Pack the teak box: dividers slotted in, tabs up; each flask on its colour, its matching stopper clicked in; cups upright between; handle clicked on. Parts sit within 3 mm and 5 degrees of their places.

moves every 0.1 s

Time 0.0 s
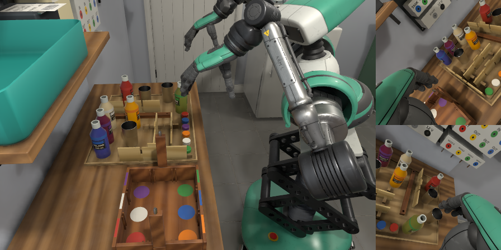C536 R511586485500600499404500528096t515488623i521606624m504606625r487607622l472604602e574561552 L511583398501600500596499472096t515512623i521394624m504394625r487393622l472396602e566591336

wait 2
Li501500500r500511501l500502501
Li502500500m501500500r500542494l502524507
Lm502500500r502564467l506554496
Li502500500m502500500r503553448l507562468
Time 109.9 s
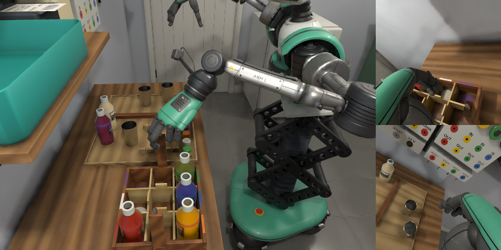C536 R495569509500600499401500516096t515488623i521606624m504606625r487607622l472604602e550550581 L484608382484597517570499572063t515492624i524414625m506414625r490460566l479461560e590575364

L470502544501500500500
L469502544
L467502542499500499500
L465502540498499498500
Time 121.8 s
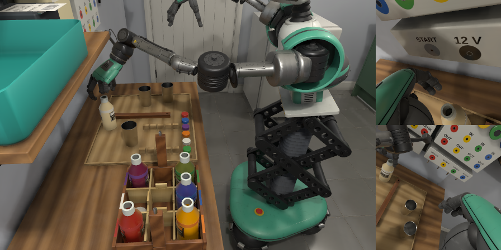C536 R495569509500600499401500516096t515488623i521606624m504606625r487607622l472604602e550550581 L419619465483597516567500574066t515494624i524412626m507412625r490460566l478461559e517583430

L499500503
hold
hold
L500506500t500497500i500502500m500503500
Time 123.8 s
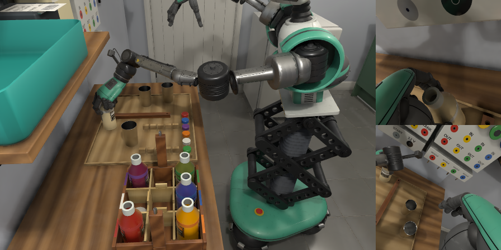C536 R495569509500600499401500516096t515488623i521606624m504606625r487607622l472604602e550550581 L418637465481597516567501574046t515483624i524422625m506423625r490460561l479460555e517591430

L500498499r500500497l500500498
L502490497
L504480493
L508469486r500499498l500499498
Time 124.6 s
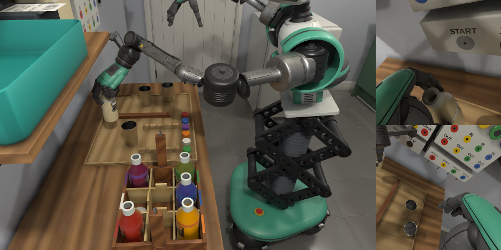C536 R495569509500600499401500516096t515488623i521606624m504606625r487607622l472604602e550550581 L427616451481597516567501575046t514483624i524422625m506423625r490459557l478459551e521586413

L525465461e516488459
L527470459t503473494r500498499e520491459
L530476458e525495458
L531483456e528496459
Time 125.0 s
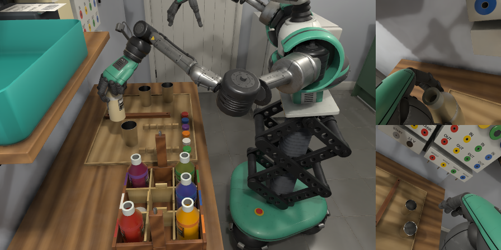C536 R495569509500600499401500516096t515488623i521606624m504606625r487607622l472604602e550550581 L440605433481597516567500575046t515483625i524422625m506423625r490457556l478458551e529582395

L531488454e532498460
L529490452e534497463
L525490450500499500500
L520488448
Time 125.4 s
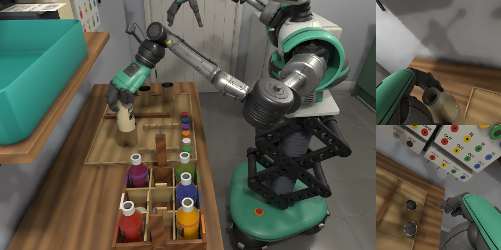C536 R495569509500600499401500516096t515488623i521606624m504606625r487607622l472604602e550550581 L451601413481597516566500575046t515483625i524422625m506423625r490457556l478458551e544581380

L514485448
L509483447500500499500
L506483446
L505486446
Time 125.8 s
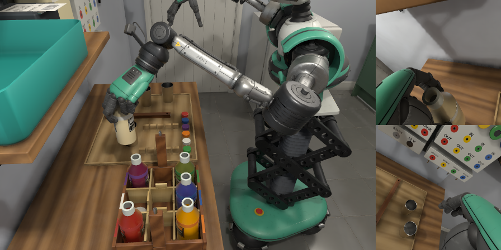C536 R495569509500600499401500516096t515488623i521606624m504606625r487607622l472604602e550550581 L456595390482597517566499575045t515483625i524422625m506423625r490457556l478458551e555580372

L507490446500499500500
L510498448
L513506452
L514517460
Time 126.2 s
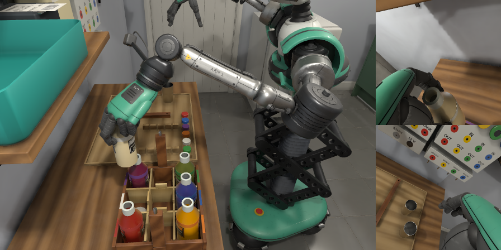C536 R495569509500600499401500516096t515488623i521606624m504606625r487607622l472604602e550550581 L461596368482597517565499576045t515483625i524422625m506423625r490457556l478458551e565579368

L513526468
L510532479
L506534487
L503529494
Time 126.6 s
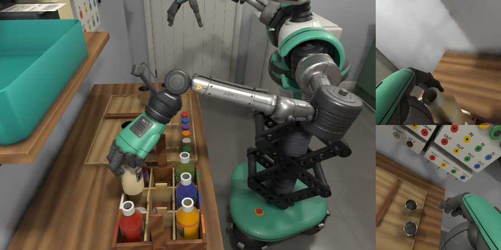C536 R495569509500600499401500516096t515488623i521606624m504606625r487607622l472604602e550550581 L464610359482597517565499576045t515483625i524422625m506423625r490457556l478458551e574578366

L501521499
L501511500
hold
hold
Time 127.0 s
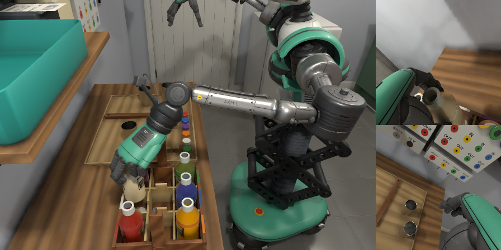C536 R495569509500600499401500516096t515488623i521606624m504606625r487607622l472604602e550550581 L465615359482597517565499576045t515483625i524422625m506423625r490457556l478458551e575578365

L500498501
L500499501
L500505500
L501512500
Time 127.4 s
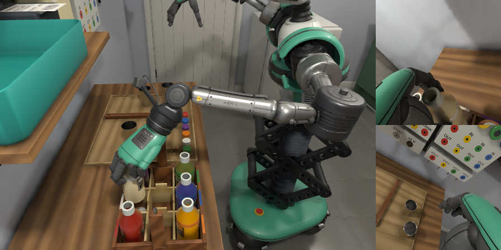C536 R495569509500600499401500516096t515488623i521606624m504606625r487607622l472604602e550550581 L464617359482597517565499576045t515483625i524422625m506423625r490457556l478458551e575578365

L501518500
L500521500
L500524500
L501524500
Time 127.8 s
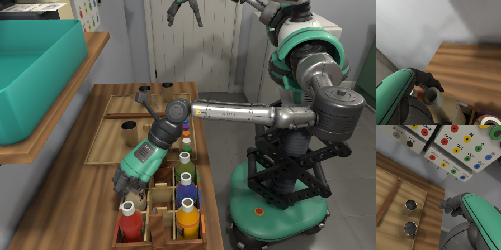C536 R495569509500600499401500516096t515488623i521606624m504606625r487607622l472604602e550550581 L464627359482597517565499576045t515483625i524422625m506423625r490457556l478458551e576578365

L501522500
L501517499
L501512500
L500509500t502480496i498510499m500510498
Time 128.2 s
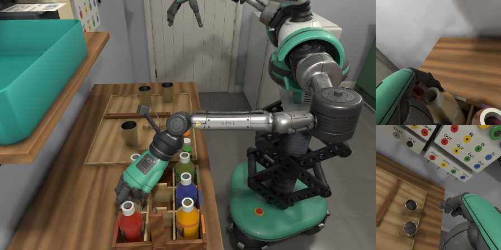C536 R495569509500600499401500516096t515488623i521606624m504606625r487607622l472604602e550550581 L465634359482597517565499576046t515483625i524422625m506423625r490457556l478458551e576579365

L500505500t501493499i499503499m500503499
Lt500501500i500499500m500499500
Lt500501500
Lt500501500i500498500m500498500
Lt500501500i500498500m500498500
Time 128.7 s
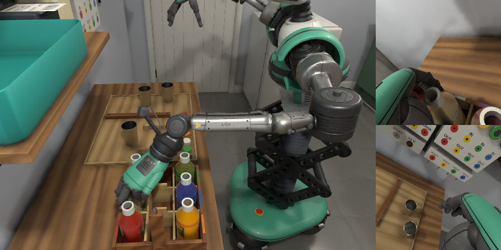C536 R495569509500600499401500516096t515488623i521606624m504606625r487607622l472604602e550550581 L465635359482597517565499576051t515486625i524420625m506420625r490457556l478458551e575579365

Lt499506500i500495500m500494500r500501501l500501501
Lt499508500i500494500m500493500r500501502
Lt500506500i500496500m500496500r500502506l501502505
Lt500502500r500501504l501501504
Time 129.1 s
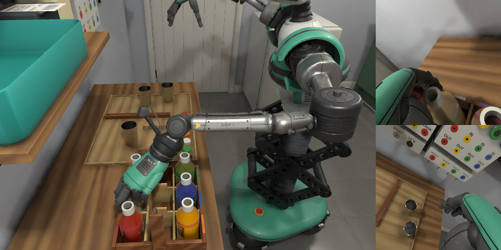C536 R495569509500600499401500516096t515488623i521606624m504606625r487607622l472604602e550550581 L465635359482597517565499576063t515493625i524414625m506414625r490459559l478460554e575579365

Lr500503504l501502504
Lr500501505l501502503
hold
Ll500500502
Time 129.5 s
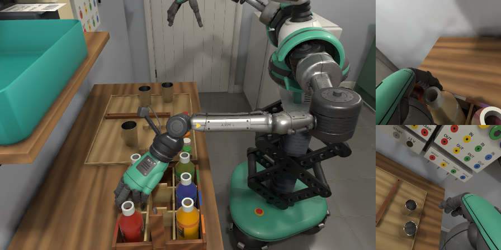C536 R495569509500600499401500516096t515488623i521606624m504606625r487607622l472604602e550550581 L465635359482597517565499576063t515492625i524414625m506415625r490460565l479462558e575579365

hold
L500497501r500500501
L500488501l500499501
L501478500
L501472500
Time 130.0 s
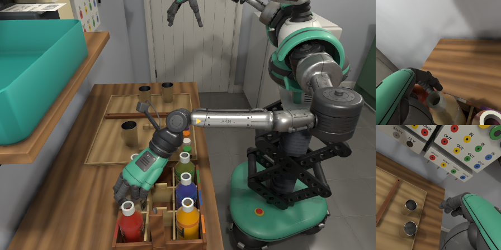C536 R495569509500600499401500516096t515488623i521606624m504606625r487607622l472604602e550550581 L465630359482597517565499576063t515492625i524414625m506415625r490460566l479461559e576579365

L500469500
L500474501
L500479502
L499482508499500500500
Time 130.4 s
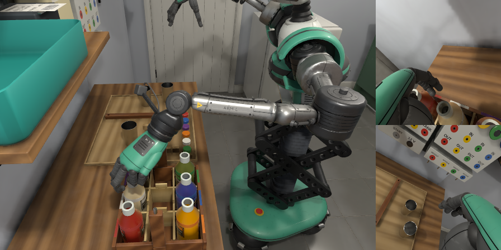C536 R495569509500600499401500516096t515488623i521606624m504606625r487607622l472604602e550550581 L465619360482597517565499576063t515492625i524414625m506415625r490460566l479461559e576578365

L498482515498500499500
L498480524498501498500
L498478532498501497500
L500480539497500497500
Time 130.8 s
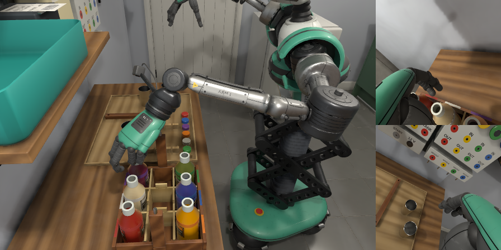C536 R495569509500600499401500516096t515488623i521606624m504606625r487607622l472604602e550550581 L464612367483598515566500575063t515492625i524414625m506415625r490460566l479461559e571579366

L504486545497500496500
L509495548497501495500
L514503549496501495500t500498500i500503500m500502500e485501504
L518510548496500495500i499502500e487500505
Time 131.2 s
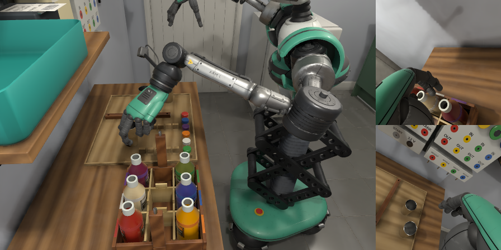C536 R495569509500600499401500516096t515488623i521606624m504606625r487607622l472604602e550550581 L467608389490599509566500575062t515492625i524415625m506415625r490460566l479461559e564580368

L521514546496500495500t501490500i499505500m500505500r500499498l500500498
L525519543496501495500t500497500r500499500l500500501
L527523539496501495500t500497500i500505500m500505500r500500501
L529528533497501495500t500499500i500502500m500502500r500500501l501500501
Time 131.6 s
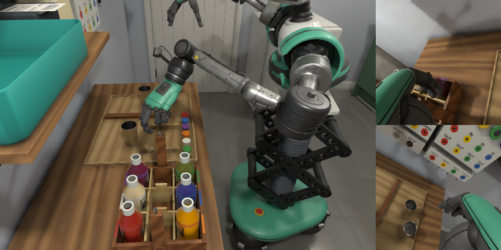C536 R495569509500600499401500516096t515488623i521606624m504606625r487607622l472604602e550550581 L477616408497600502566501575052t515487625i523420625m506420625r490459566l478461559e560582370

L530533529497501496500t500491499i500504500m500504499r500500498l501500498
L529536524498500497500t500496500i500504500m500503500r499500500l501500500
L528537521499500498500t500499500i500501500m500501500
L525534517t500491498i500506499m500506499r500500499l500500499
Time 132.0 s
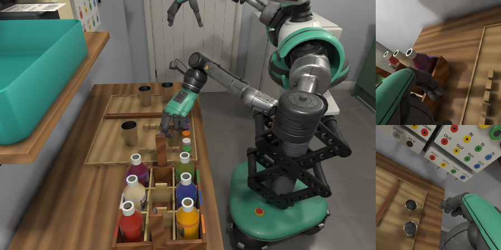C536 R495569509500600499401500516096t515488623i521606624m504606625r487607622l472604602e550550581 L488629418500600499567500574043t515481624i523423626m506423625r490460565l479461559e559584371

L521530514t499500500i500501500m500501500r500500501l500500501
L516525510t500501500
L511519508r500500501l500500501
L506510504
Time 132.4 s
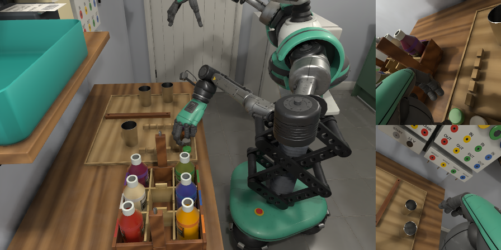C536 R495569509500600499401500516096t515488623i521606624m504606625r487607622l472604602e550550581 L496642424501600499567500574041t515481624i523425625m506425625r490460566l479461560e559587371

hold
hold
hold
L500507501t500498500i500501500
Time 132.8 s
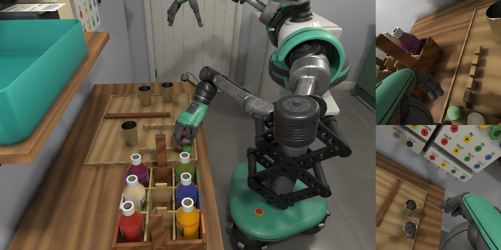C536 R495569509500600499401500516096t515488623i521606624m504606625r487607622l472604602e550550581 L497643424501600499567500574042t515482624i523425625m506425625r490460566l479461560e559587371

L501515501501500499500t500493499i500503499m500502499r500500499l500500499
L502520501t500497500i500502500m500502500r500501500l501500500
L501520500t500497500m500501500r500501500
L501518500t500493499i500504500m500504500r500500499l500500499
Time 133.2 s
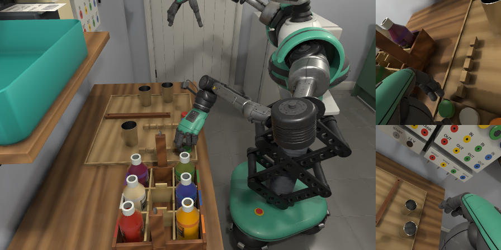C536 R495569509500600499401500516096t515488623i521606624m504606625r487607622l472604602e550550581 L497651424502600500567499574036t515478624i523427625m506426625r490460566l479461559e559589371

L500513500t500497500m500503500r500499500l500500501e497500502
L500507500t500497500i500505500m500504500l500500501
Lt500498501i500504501m500504501r500500501l500500501
Li500504500
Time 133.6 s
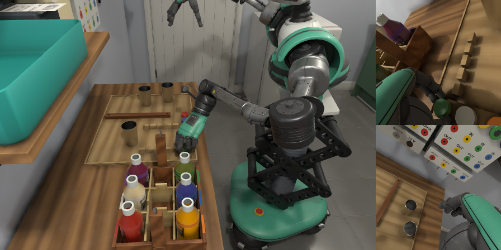C536 R495569509500600499401500516096t515488623i521606624m504606625r487607622l472604602e550550581 L497654424502600500567499574028t515474624i523432625m506430625r490460566l479461560e558589372

Lt500497500m500504500
Lt500495500i500500499m500505500
Lt500499500m500505500
Lt500497499i500502499m500501499
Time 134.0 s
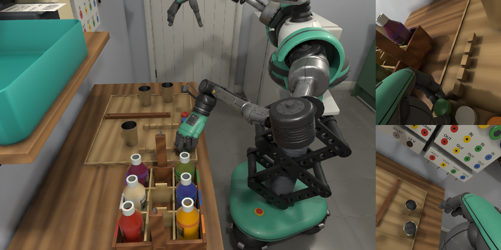C536 R495569509500600499401500516096t515488623i521606624m504606625r487607622l472604602e550550581 L497654424502600500567499574024t515472625i523432625m506434626r490460566l478461560e558589372

Lt501490497i500506499m500504498r500500498l501500498
L500498500r500500497
L500490499500501500500l501500497
L500480497500502500500t500489497i499506499m500506498r500500497l501500497
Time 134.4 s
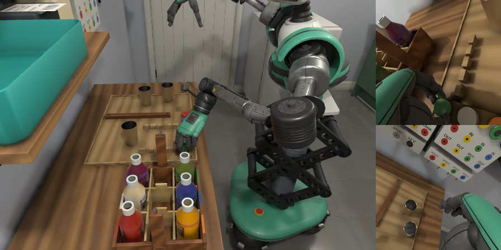C536 R495569509500600499401500516096t515488623i521606624m504606625r487607622l472604602e550550581 L497651424502600500568499574022t516471624i524434625m506434625r490460563l479461557e558589371

L501472492500505500500t501487496m500507497r500500497
L501467486500509500500i499507498r500500497l501500498
L500461480500513500500t501486496i499508498m500507497r500500497l500500498
L500458476500517500500l500500498
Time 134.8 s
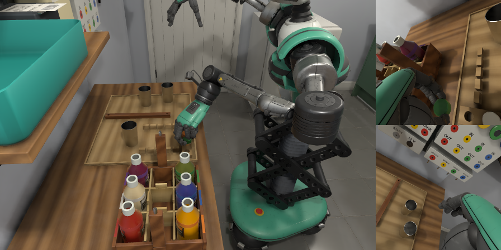C536 R495569509500600499401500516096t515488623i521606624m504606625r487607622l472604602e550550581 L497636417502600500578499562021t515471624i524435625m506434625r490460560l479461555e568582367

L500458475500518500500t501485496r500499497l500500498
L500460474500519500500m500507498l500499498
L499463472501519500500t502483495i498509498m499508497
L498465470501519500500t502482494i498509497m499509497r499499498l500499499e537494498
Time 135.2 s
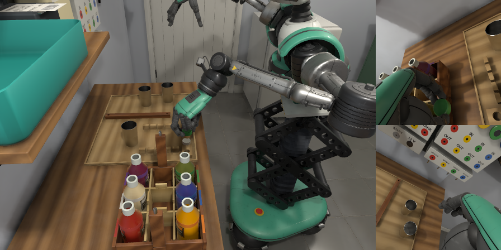C536 R495569509500600499401500516096t515488623i521606624m504606625r487607622l472604602e550550581 L497621407502600500591498541021t515470624i524435625m506434625r490459558l479460552e587575364

L498467468500518500500t502481494i498510497l500499499e529499500
L498471466500518500500r500499499
L498479464500516500500r500498499l500499499
L498487463500514500500
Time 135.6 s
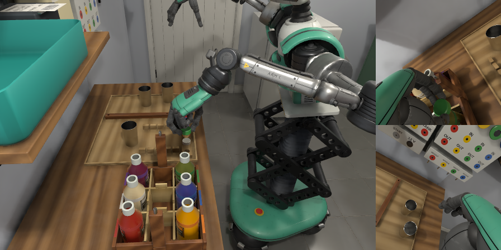C536 R495569509500600499401500516096t515488623i521606624m504606625r487607622l472604602e550550581 L497609391503600500599497514021t515470624i524435625m505435625r490458556l478459551e598575365

L498499467499511500500
L498509473499509500500
L499516483500506500500
L500517492500503500500
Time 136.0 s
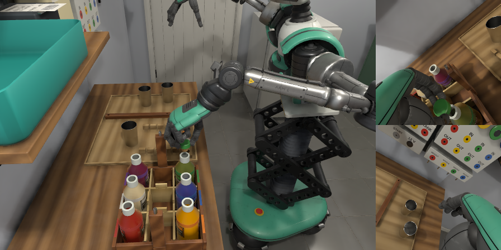C536 R495569509500600499401500516096t515488623i521606624m504606625r487607622l472604602e550550581 L496613381503600500600497502021t515470624i524435625m505435625r490457556l478458551e602575365

L501511497499502500500
hold
L500500501500500500500
hold
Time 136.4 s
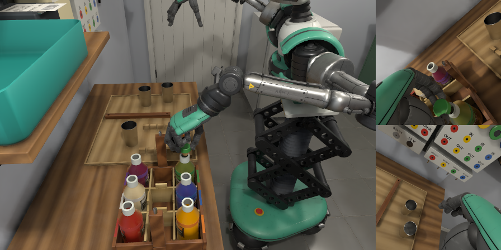C536 R495569509500600499401500516096t515488623i521606624m504606625r487607622l472604602e550550581 L496615381503600500600497501021t515470624i524435625m505435625r490457556l478458551e602574365

hold
L500501501
L499502503
L499503502
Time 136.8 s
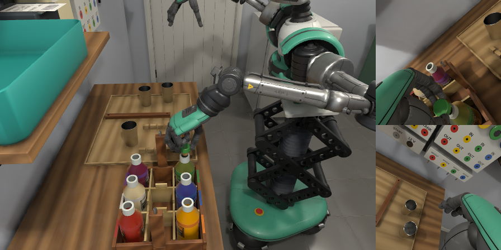C536 R495569509500600499401500516096t515488623i521606624m504606625r487607622l472604602e550550581 L496615381503600500600497501021t515470624i524435625m505435625r490457556l478458551e602574365

L500503501
L501504500
L501505500
L500504500
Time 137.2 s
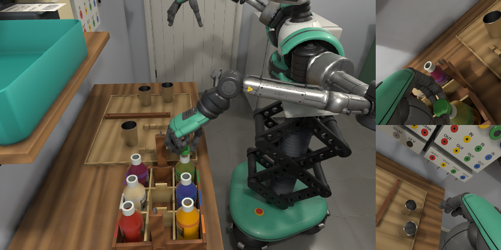C536 R495569509500600499401500516096t515488623i521606624m504606625r487607622l472604602e550550581 L496617381503600500600497501021t515470624i524435625m505435625r490457556l478458551e602574365

hold
hold
hold
L501502500t503474490i498515495m500513495
L501505499t504472489i498516494
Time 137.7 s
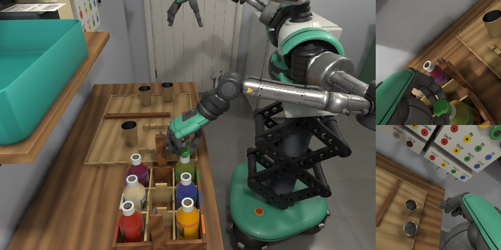C536 R495569509500600499401500516096t515488623i521606624m504606625r487607622l472604602e550550581 L496618381503600500600497501020t515470624i524435625m506435625r490457556l478458551e602574365

L501508499t504471488m500514494
L500508500t504471489i497516494
L500509500
L500512500
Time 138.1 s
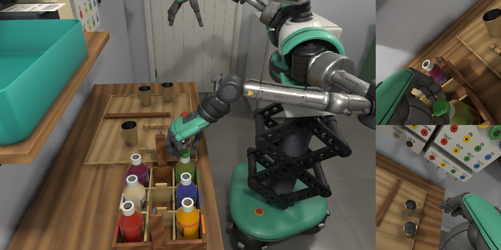C536 R496569509500600499401500516096t515488623i521606624m504606625r487607622l472604602e550550581 L496620381502600500600498501020t515470624i524436624m506436625r490457556l478458551e603574365

L500513500e499503500
L500515500t503470488i498514496e499503500
Le499501500
hold
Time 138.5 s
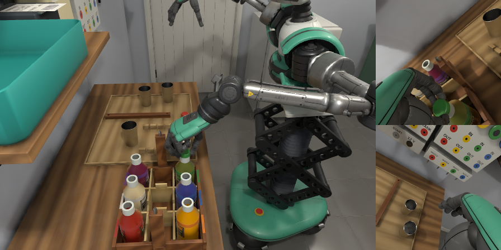C536 R496569510499600499401500516096t515488623i521606624m504606625r487607622l472604602e550550581 L496620381501600499600499502020t515470624i524436625m505436624r490457556l478458551e603575365

hold
hold
L500508499
L500504499
L500503499
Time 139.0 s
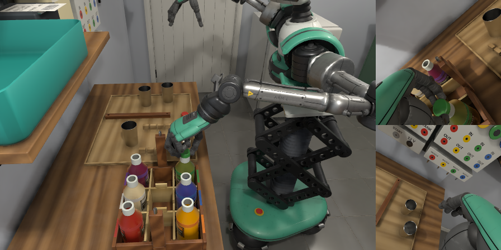C536 R495569509500600499401500516096t515488623i521606624m504606625r487607622l472604602e550550581 L496620381502600500600498501020t515470624i524436625m505435625r490457556l478458551e603575365

L500502500t503477492i498511497m500510496
Lt501492498i499504499m500504499
L500502500t500501500i500499500m500499500
Lt500501500i500499500
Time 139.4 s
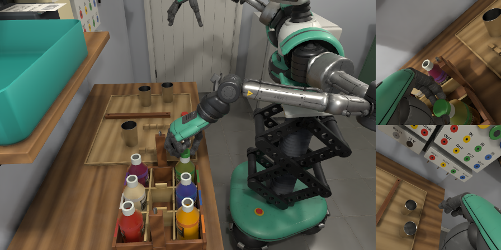C536 R495569509500600499401500516096t515488623i521606624m504606625r487607622l472604602e550550581 L496620381502600500600498501022t515472624i524435625m505435625r490457556l478458551e603575365

Lt500501500i500498500m500498500
Lt500502500i500498500m500498500
Lt500506500i500494500m500494500r500501501l500501501
Lt500510500i500491500m501490500r500503503l501502503
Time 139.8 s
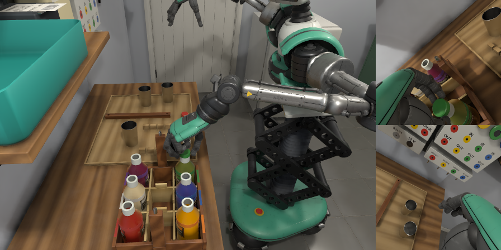C536 R495569509500600499401500516096t515488623i521606624m504606625r487607622l472604602e550550581 L496620381503600500600497501031t515476624i524430625m505430625r490458556l478459552e603575365

Lt500507500i500493500m501493500r500502506l501502505
Li500497500m501497500r500501504
Lr500500503
Lr500500502l500500502
L500499500r500500502
